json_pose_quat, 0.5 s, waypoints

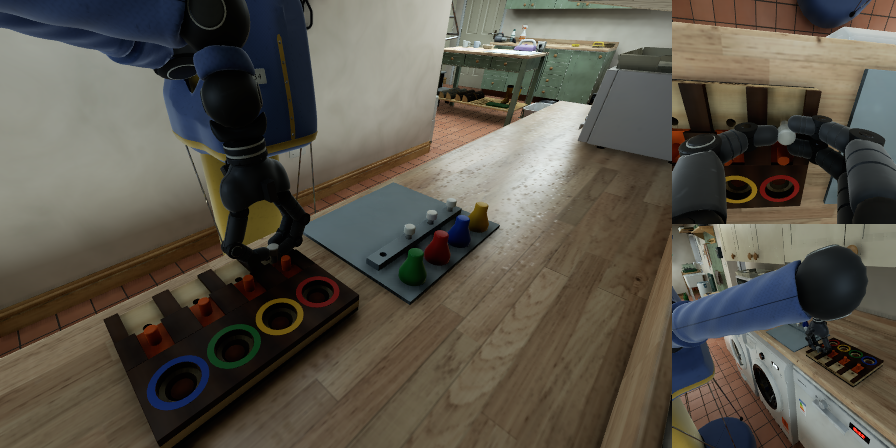R 674 -336 953, 8 8 -99, -5 100 7, 9, tips 0 -17 158, 15 14 160, -15 15 160. Camera 1090 -551 1310, -63 55 -54, 65 76 1
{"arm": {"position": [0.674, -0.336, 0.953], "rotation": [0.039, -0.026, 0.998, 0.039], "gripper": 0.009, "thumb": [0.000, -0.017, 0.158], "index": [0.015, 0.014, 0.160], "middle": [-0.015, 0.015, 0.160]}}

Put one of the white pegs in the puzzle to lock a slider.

{"arm": {"position": [0.674, -0.336, 0.948], "rotation": [0.040, -0.026, 0.998, 0.039], "gripper": 0.000, "thumb": [0.000, -0.015, 0.158], "index": [0.015, 0.012, 0.159], "middle": [-0.015, 0.012, 0.159]}}
